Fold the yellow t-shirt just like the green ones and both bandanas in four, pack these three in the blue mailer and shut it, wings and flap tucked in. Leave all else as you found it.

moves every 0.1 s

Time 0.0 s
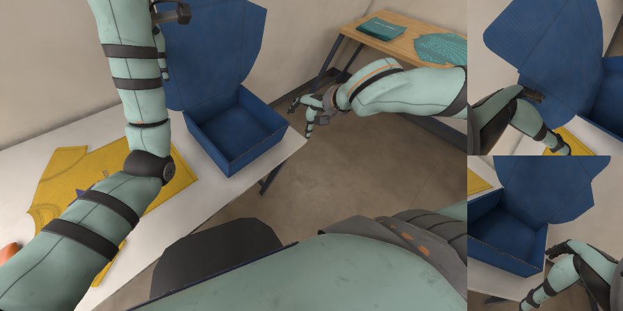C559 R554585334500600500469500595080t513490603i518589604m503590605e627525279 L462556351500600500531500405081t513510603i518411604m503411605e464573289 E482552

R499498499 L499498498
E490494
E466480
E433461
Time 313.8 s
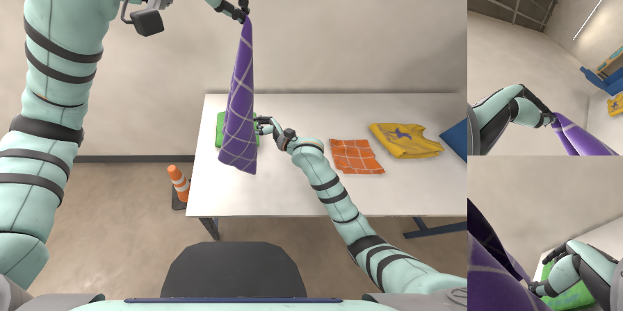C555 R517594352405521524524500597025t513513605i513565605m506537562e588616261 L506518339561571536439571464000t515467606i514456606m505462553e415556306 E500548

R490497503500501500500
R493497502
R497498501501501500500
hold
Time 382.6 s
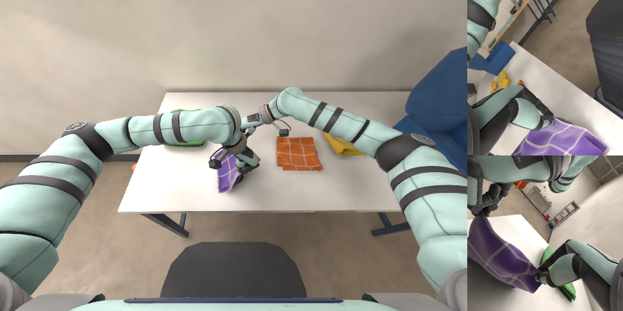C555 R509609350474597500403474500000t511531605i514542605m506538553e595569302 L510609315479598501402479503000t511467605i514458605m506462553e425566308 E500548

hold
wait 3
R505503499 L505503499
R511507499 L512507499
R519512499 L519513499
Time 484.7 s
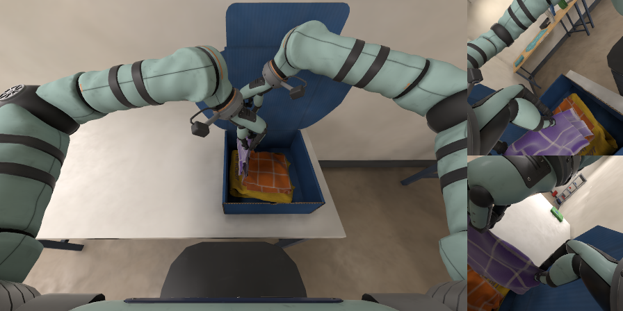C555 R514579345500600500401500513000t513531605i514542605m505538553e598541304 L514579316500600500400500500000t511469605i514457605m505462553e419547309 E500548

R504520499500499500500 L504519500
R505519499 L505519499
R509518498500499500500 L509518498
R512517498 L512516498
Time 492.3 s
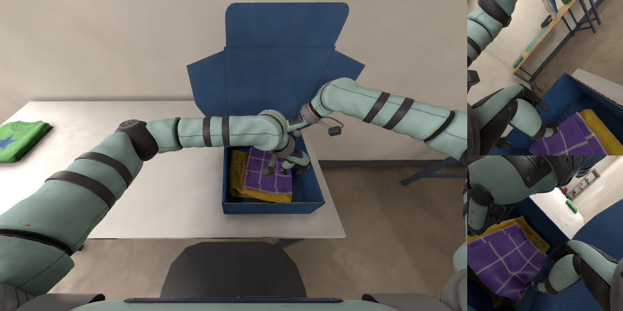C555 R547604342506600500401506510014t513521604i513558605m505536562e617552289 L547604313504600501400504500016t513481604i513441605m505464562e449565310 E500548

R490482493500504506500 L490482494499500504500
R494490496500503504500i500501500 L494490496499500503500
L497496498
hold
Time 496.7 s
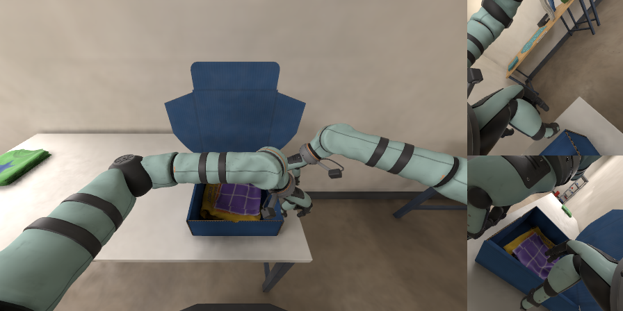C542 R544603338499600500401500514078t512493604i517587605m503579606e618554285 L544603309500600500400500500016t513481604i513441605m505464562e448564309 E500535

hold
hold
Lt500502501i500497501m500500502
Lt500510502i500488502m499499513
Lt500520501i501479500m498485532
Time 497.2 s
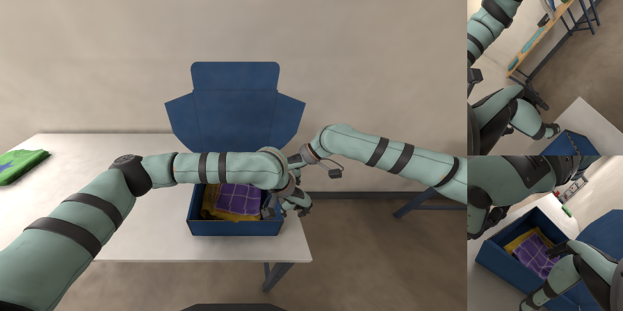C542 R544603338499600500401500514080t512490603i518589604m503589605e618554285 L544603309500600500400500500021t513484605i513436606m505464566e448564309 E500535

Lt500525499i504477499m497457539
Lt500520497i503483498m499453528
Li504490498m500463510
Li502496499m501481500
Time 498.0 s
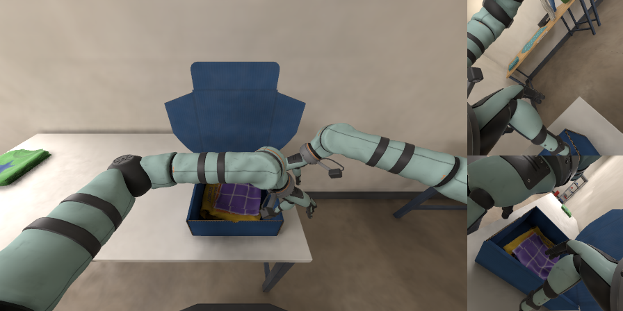C542 R544602338499600500401499515080t512492604i518588605m503588605e618554285 L543603309501600499400501499081t513508603i518412605m504412605e446564309 E500535

R500479501501506501500t500515501i500488501m500488500 L474492508496492493500t500486501i500512501m500512500
R500475502501508501500t500511500i500488500m500488500 L468491510495490491500t500493500i500511500m500511500
R501472503501509502500i500490500m500495500 L464490511494489490500t500496500i500504500m500505500
R501469504501510502500i500496500m500495500 L461489513493488489500i500504500m500504500
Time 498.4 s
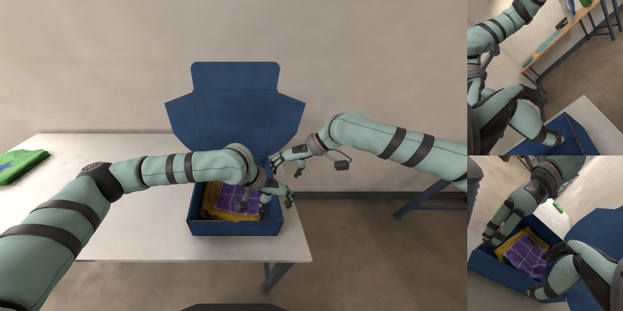C542 R545594339498600501403497525055t512507604i518574606m503575605e620549283 L532600313513599494402512486057t513495604i518426606m504425605e429568306 E500535

R501468504501510502500t500503500m500499500 L460490514493488489500t500493500i500502500m500501500
R500468504501510502500t501509500i500496500m500497500 L461490514493488489500t500499500i500501500m500501500
R500468504501510502500t500501500i500499500m500499500 L461489514493487488500m500501500
R500468505501510502500t500498500i500499500m500497500 L461489514493487488500
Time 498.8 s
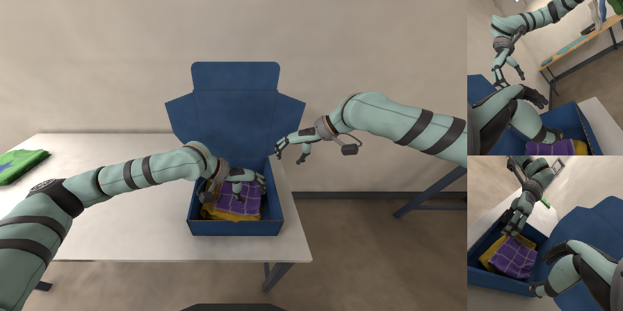C542 R546578342494600503409493541044t513513604i518569606m503572605e621542281 L514595320534593488411528463052t513492604i517428606m504427605e408572297 E500535

R499469506501510502500m500498500 L462490514493488488500
R499469506501511502500t500497500 L462490515492488489500
R498468506502511502500 L462489516492487489500
R497467506502512502500 L462489516493487488500
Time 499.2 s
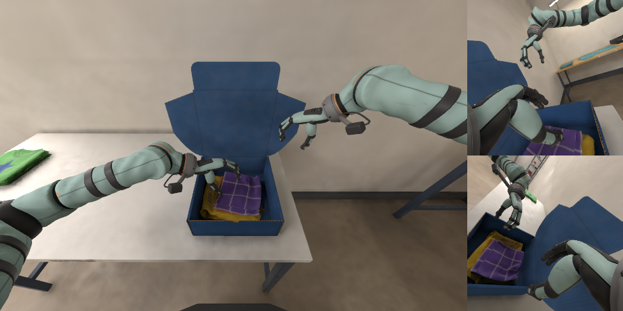C542 R545565345492599506417490556048t513509604i518569606m503570605e621536281 L497590327553584486426537443052t513493604i517428606m504428605e394574285 E500535

R495467507503513502500 L463490515494487488500
R492466508503512502500 L463490516493487488500
R490466508503512502500e489482506 L462489517493488488500
R490467509503513502500 L462489517493488489500
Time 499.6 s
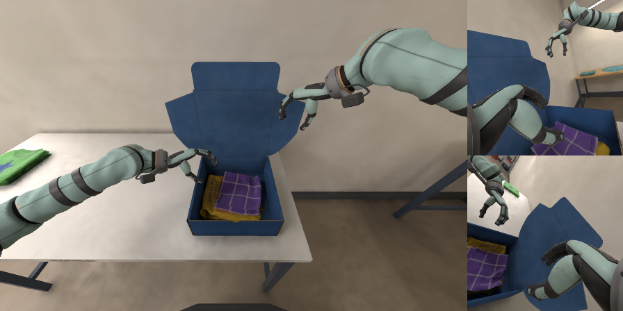C542 R542551349491599511430485570048t513509604i518569606m503570605e617528282 L481586334569571490446542427052t513493604i517428606m504428605e384575274 E500535

R489468509503513503500 L464490516493487489500
R489469510503512503500 L466490517493487488500
R489471510503512502500 L467490517493487488500
R489473510503513502500 L469490517493487488500
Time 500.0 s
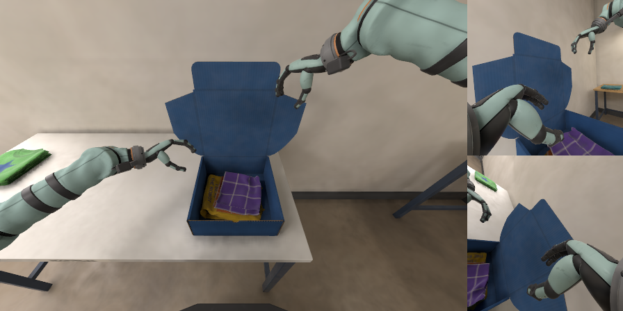C542 R537537354490598517445480581048t513509604i518569606m503570605e611521286 L466581342582557498469540414052t513493604i517428606m504428605e380576265 E500535

R489476511503513502500 L471489518494487488500
R490479512503512502500 L472489518494487489500
R491481512503511501500 L474490518493487489500
R491482513504511501500 L476491519493487488500
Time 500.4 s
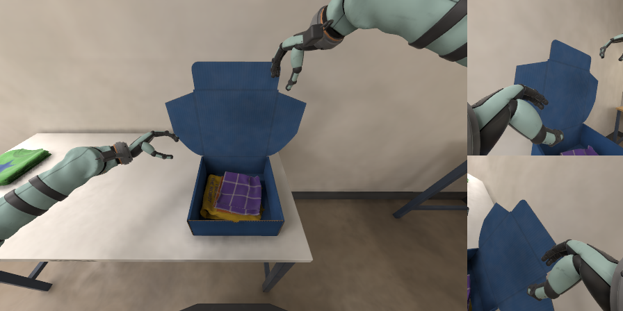C542 R533528360491597522462476589048t513509604i518569606m503570605e604515289 L453576351590542510494534406052t513493604i517428606m504428605e378576261 E500535

R492484514504511501500 L477491519493487488500
R492484515503510500500 L478491519493487489500
R492485516503510500500 L479490520494487489500
R491486516503510501500 L480490520494487488500
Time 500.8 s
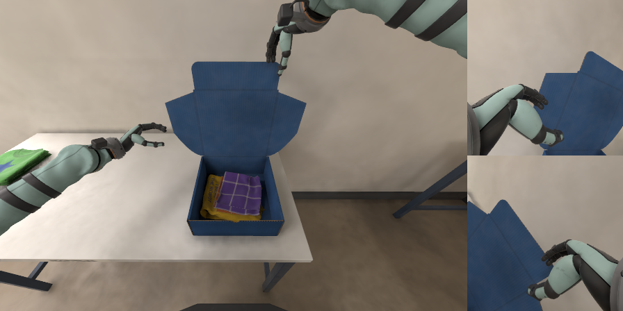C542 R529522367494596527475473593048t513509604i518569606m503570605e594511293 L444573360593529522515524404052t513493604i517428606m504428605e377573261 E500535

R492488518504510501500 L482491521493487488500
R492489518504510500500 L483491521493487489500
R493491517503510500500 L485491519494488490500
R493493516503508500500 L488492517495489491500
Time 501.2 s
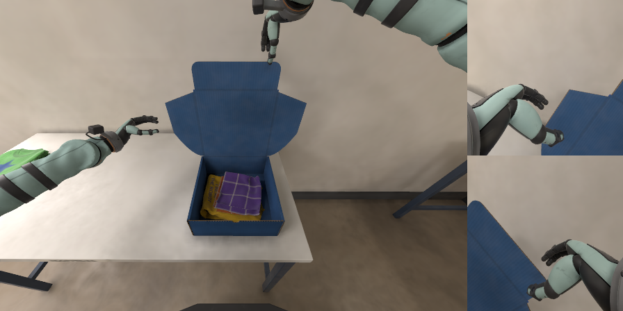C542 R525517376498595532492468595048t513509604i518569606m503570605e583508296 L435569371591514539538508408053t513493604i517428606m504428605e377563265 E500535

R495495512503506500500 L491493514495491493500
R498497509502505500500 L493494510496494495500
R500498504501503501500 L497496504498496498500
hold
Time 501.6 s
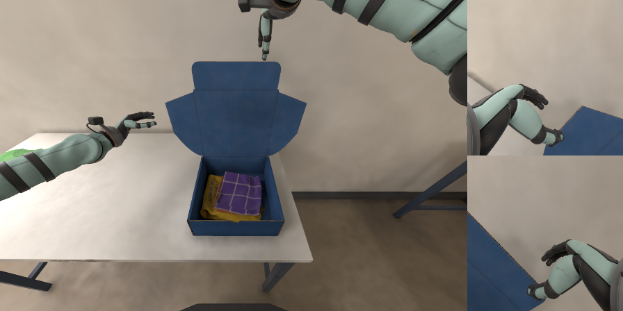C542 R523516381500594534499466594048t513509604i518569606m503570605e577508297 L432567376588509548548500412053t513493604i517428606m504428605e377555268 E500535

hold
hold
L501498499
hold
R502499499
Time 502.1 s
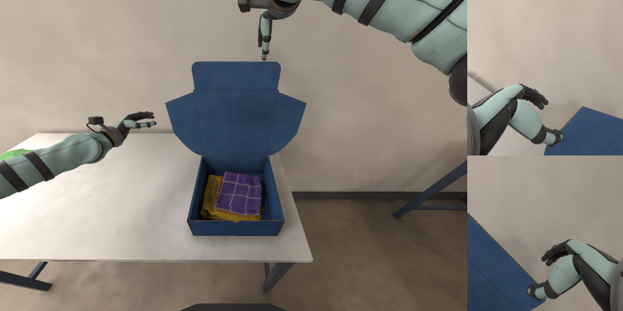C542 R523516381500594534499466594048t513509604i518569606m503570605e577508298 L431567376587509548548500412053t513493604i517428606m504428605e377554268 E500535

R503499499
R503499498
hold
hold
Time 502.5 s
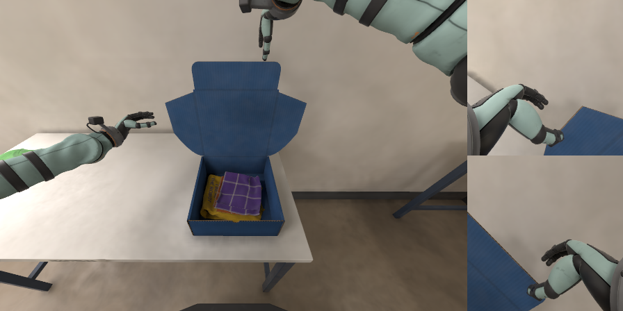C542 R523516381500594534499466594048t513509604i518569606m503570605e578508297 L431567376587509548548500412053t513493604i517428606m504428605e377554268 E500535

R501502501t500502500i500499500m500498500
R502507503t500507500i500493500m500493500
R502513505t500504500i500495500m500495500
R502517506t500507499i500496499m500498499
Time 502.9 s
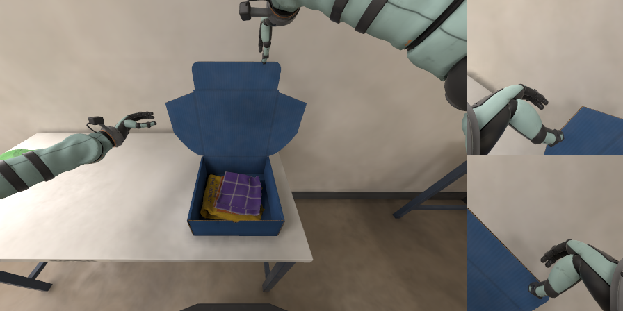C542 R524520383500594534499466594039t513513604i518565606m503565605e578510299 L431567376587509548548500412053t513493604i517428606m504428605e377554268 E500535

R502519504t500501500i500498500m500498500e502506503
R502519501t500504500i500495500m500495500e503506503
R502514499t500503500m500496500
R501510499t500504500m500496500
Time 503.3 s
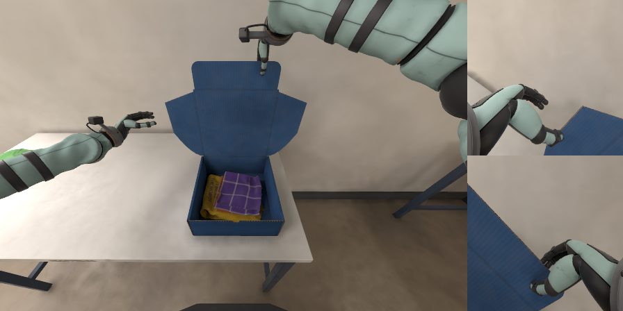C542 R524528384500594534499466594031t513517604i518560605m503561605e580512299 L431567376587509548548500412053t513493604i517428606m504428605e377554268 E500535

Rt500507499i500495499
Rt500501500i500499500
R502499498t500504499i500496499m500498499
Rt500499500i500502500m500499500
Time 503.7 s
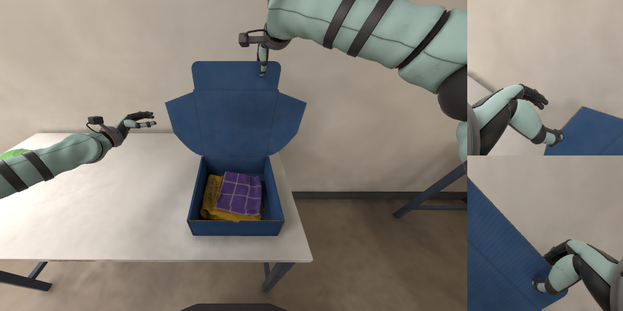C542 R524530384500594534499466594024t513521604i518557605m503559605e580513300 L431567376587509548548500412053t513493604i517428606m504428605e377554268 E500535

Rt500500501i500499500m500498500
Rt500502501i500497501m500496501
Ri500497500
Rt500505500i500496500m500495500
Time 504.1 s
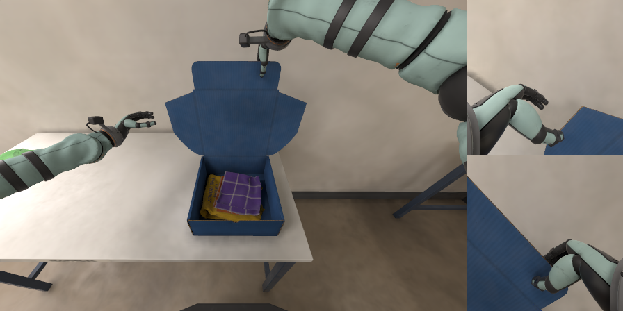C542 R524530384500594534499466594019t513523605i518555605m503555606e580513300 L431567376587509548548500412053t513493604i518428606m504428605e377554268 E500535

Rt500505500i500495500m500494500
Rt500505500m500494500
Rt500505500i500495500m500495500
Rt500505500i500495500m500494500
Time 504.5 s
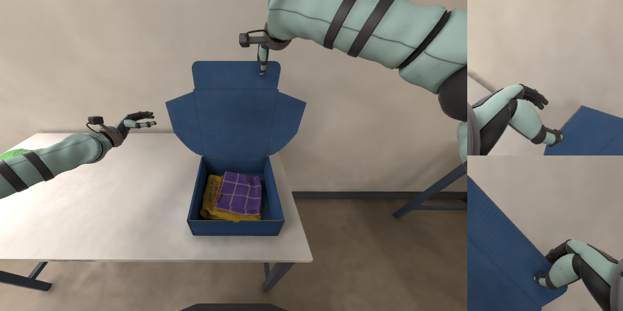C542 R524530384500594534499466594007t513529605i518549605m503548606e580513300 L431567376587509548548500412053t513493604i517428606m504428605e377554268 E500535

Rt500505500i500495500m500494500
Rt500505500i500494500m500495500
Rt500502499i500497500m500499499
Rt500507497i500496498m500497498
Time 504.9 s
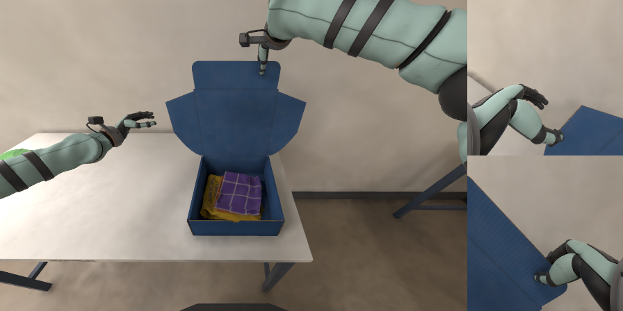C542 R524529384500594534499466594001t513531605i518545606m503544606e580513300 L431567376587509548548500412053t513493604i517428606m504428605e377554268 E500535

Rt501514494i499493496m500496497
Rt502517493i499492495m500495497
Ri499492496
Ri499491496m501494497
hold
Rt501514495
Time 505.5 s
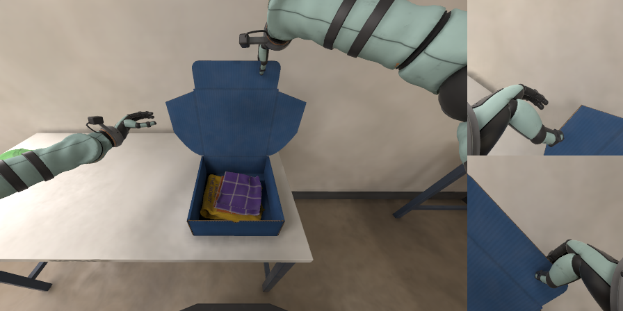C542 R524530384500594534499466594000t513533604i517544605m504544605e580513299 L431567376587509548548500412053t513493604i517428606m504428605e377554267 E500535

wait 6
R501497498
hold
R501497498
hold
hold
R502498497
R502498495503500500500
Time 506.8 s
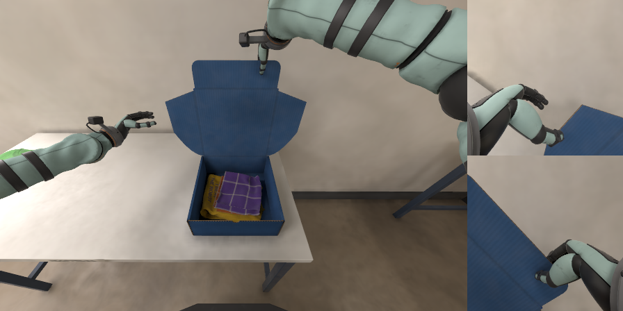C542 R524529384500594534499466594000t513533604i517544605m504544605e580513299 L431567376587509548548500412053t513493604i517428606m504428605e377554267 E500535

R502498494506500500500
R501499491509500500500
R501500489512500500500
R501501488514500500500
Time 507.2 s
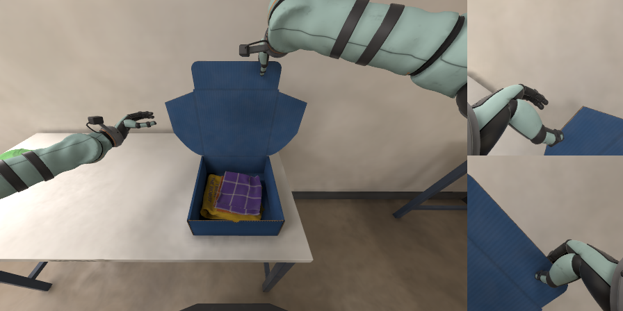C542 R524530381500589546499454589000t513533604i517544605m504544605e586513298 L431567376587509548548500412053t513493604i517428606m504428605e377554267 E500535

R502502487515500500500
R502503487515500500500
R501505488515500500500
R501507489515500501500
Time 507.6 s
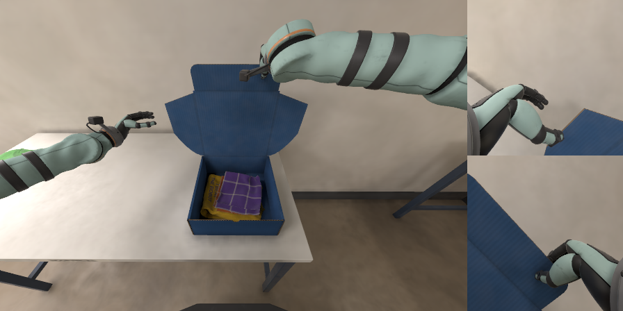C542 R524531377500576565499435576000t513533604i516545605m504544605e592516297 L431567376587509548548500412053t513493604i517428606m504428605e377554268 E500535

R501509490515500501500e507511502
R501511492515500500500e505512503 L501499500
R501513493515500500500
R501513495514500500500
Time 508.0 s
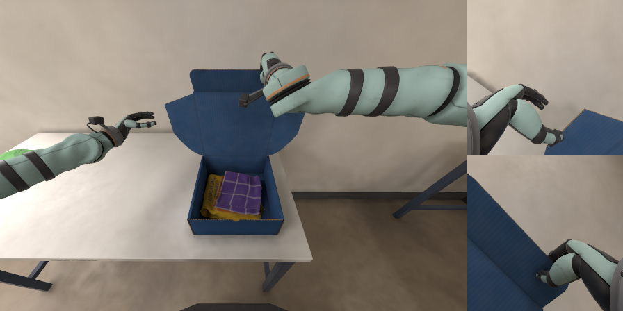C542 R524532373499558581500419558000t512535603i516546605m504545606e595520298 L431567377587509548548500412053t513493604i517428606m504428605e377554269 E500535

R501513497513500500500t502512495m500491496
R502512498510500500500
R501511498507500499500
Rt502509496i500487495m502490495
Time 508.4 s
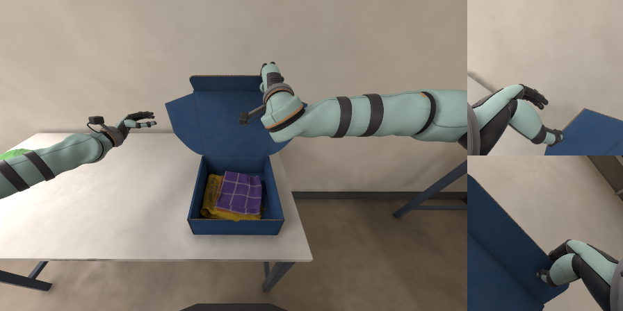C542 R524535371499544590499410544000t512536603i516547605m502546606e596526300 L431567377587509548548500412053t513493604i518428606m504428605e377554269 E500535

R502506501500501500500
hold
R501504502
R501504502499500500500i500488495m499489494
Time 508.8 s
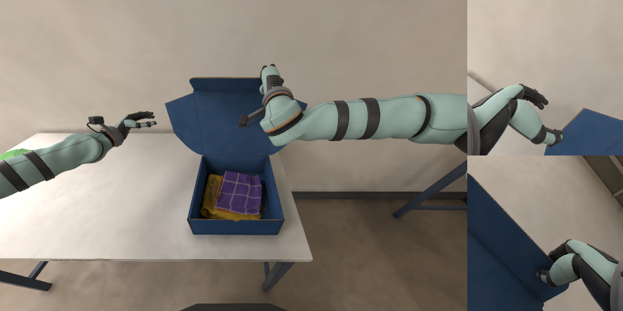C542 R524535371499543590500410543000t513536603i517546605m505546606e596527300 L431567377587509548548500412053t513493604i517428606m504428605e377554269 E500535

R501504502501500500500
R501504502504500500500e496504502
R502505502508500500500m502491495e496508504
R502506502511501500500e496514506
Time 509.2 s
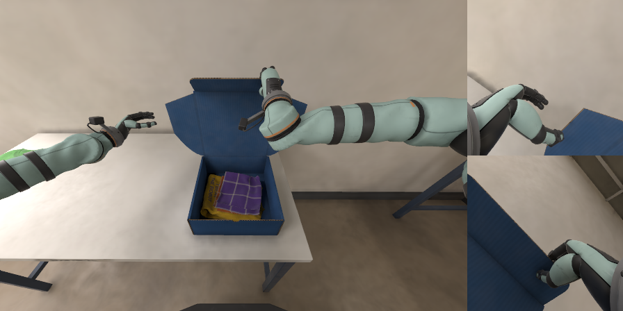C542 R524536371498536593500407536000t512535603i517546605m501545605e596529301 L431567377587509548548500412053t513493604i517428606m504428605e377554269 E500535

R502508501513501500500e495517507
R501509500513500500500
R501509500513500500500
R502510500513501500500
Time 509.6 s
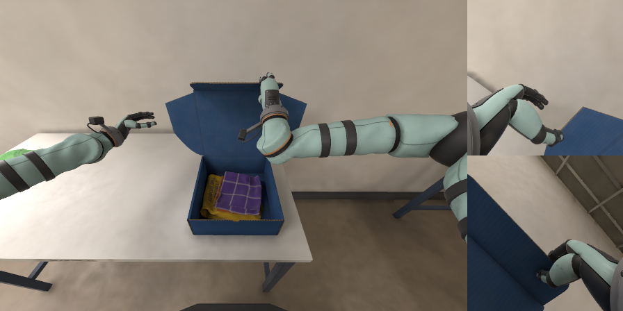C542 R524537371498519598500402519000t512535603i517546605m503545605e594535303 L431567377587509548548500412053t513493604i518428606m504428605e377554268 E500535

R501510500513501500500
R501509501513500500500
R501508501510500500500
R501506500507501500500
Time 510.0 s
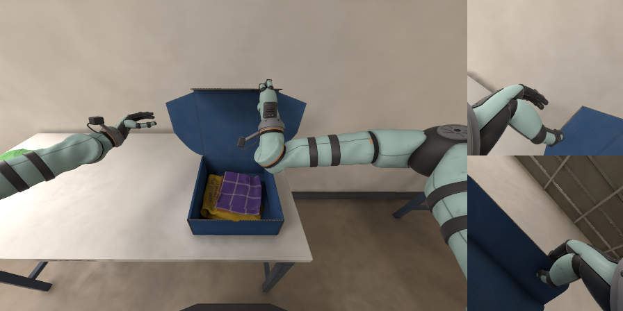C542 R524540371498498600500400498000t512535603i517546605m503546605e592543304 L431567377587509548548500412053t513493604i518428606m504428605e377554268 E500535

R501504500
hold
R501502501500500499500t502510497m501490495
Re497497501
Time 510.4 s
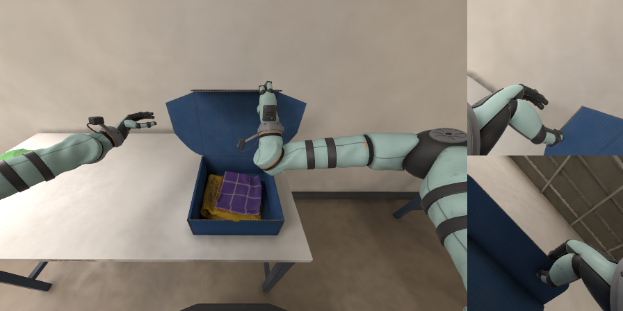C542 R524541371499494600500400494000t512535603i517546605m502545605e592544305 L431567377587509548548500412053t513493604i518428606m504428605e377554268 E500535

hold
hold
Rt501508497i500492497m502492496
R502501501t500503499i500497499m501497499
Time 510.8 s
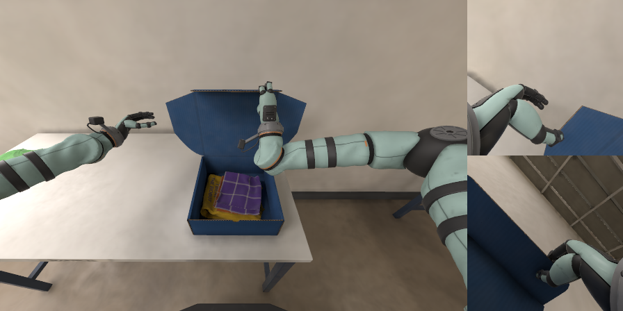C542 R524541371498494600500400494000t512535604i517546605m502546606e592543305 L431567377587509548548500412053t513493604i517428606m504428605e377554268 E500535

Rt500499500i500501500m500501500
R501501500500501500500t500498500
Rt500497500i500501499m499501499
R502501500501501500500t500497500i500501499m500501499
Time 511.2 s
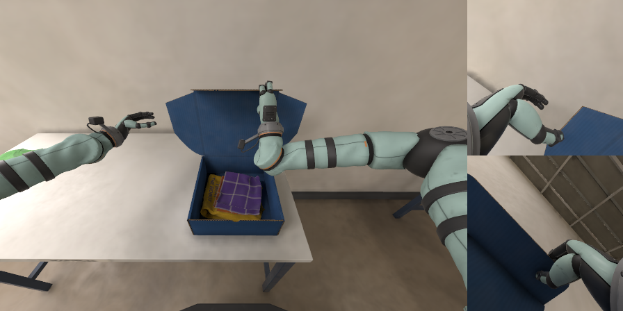C542 R524541371499494600500400494003t512533603i517549606m502548606e592543305 L431567377587509548548500412053t513493604i517428606m504428605e377554268 E500535

Rt500494500i500504499m500506499
Rt500488501i500510500m500511499
R502501501500500500500t500483501i500517499m500518498
R502500500t501484501i500519499m502515500
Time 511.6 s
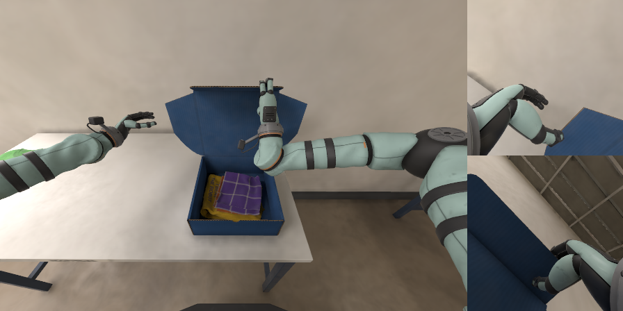C542 R524541371498493600500400493032t512519604i517565605m502563605e592544305 L431567376587509548548500412053t513493604i517428606m504428605e377554268 E500535

R502500499501501500500i500515498m502508500
hold
Ri500502500
Ri500498501
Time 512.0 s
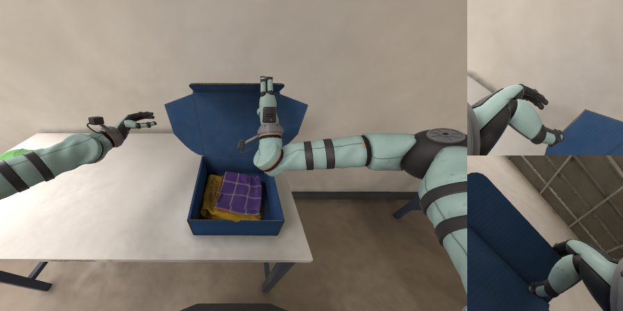C542 R524541370499492600500400492048t513512605i518577604m503568605e592544305 L431567376587509548548500412053t513493604i518428606m504428605e377554268 E500535

R501499499i500496501
Ri500494501
Ri500493501
Ri500492501
Ri500493501
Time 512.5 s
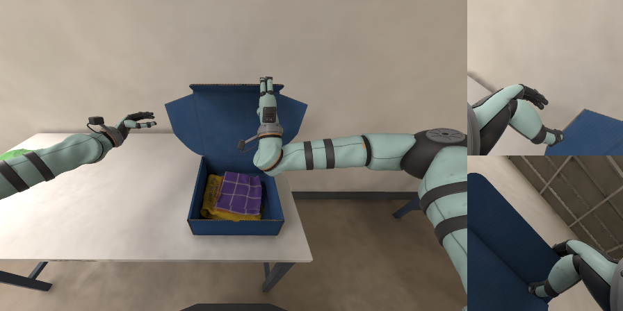C542 R524541371499492600500400492046t513511605i518572605m503568605e591544305 L431567376587509548548500412053t513493604i517428606m504428605e377554268 E500535

Ri500493501
hold
Ri500495500
hold
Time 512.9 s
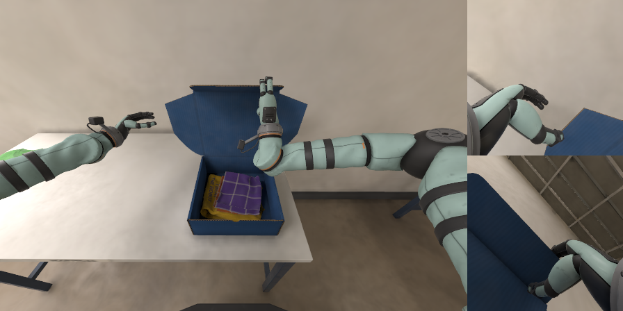C542 R524541370499492600500400492043t513511605i518567605m503568605e591544305 L431567376587509548548500412053t513493604i518428606m504428605e377554268 E500535

hold
R501502497501500500500
R501505495
R500508493501500500500
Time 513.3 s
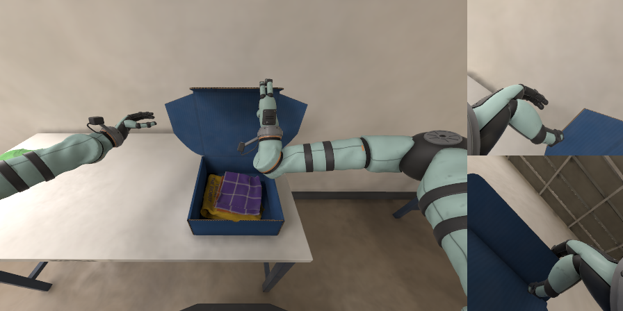C542 R524542370499491600500400491043t513511605i518567605m503568605e592546305 L431567376587509548548500412053t513493604i518428606m504428605e377554268 E500535

R500510493i500498500
R500513494501500500500
R500515496502500500500
R500516498503500500500i501498500
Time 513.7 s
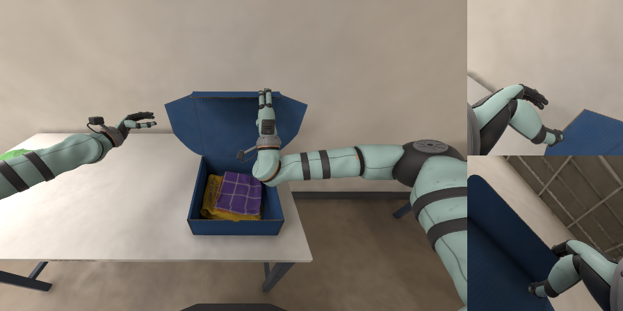C542 R523548367499489599500401489044t513511605i517568605m503568605e591551305 L431567377587509548548500412053t513493604i517428606m504428605e377554268 E500535

R500517501503500500500i501498500
R501517503503500500500
R501517504504500500500m500497500
R500515505504500500500i500495500m500496500e494519500
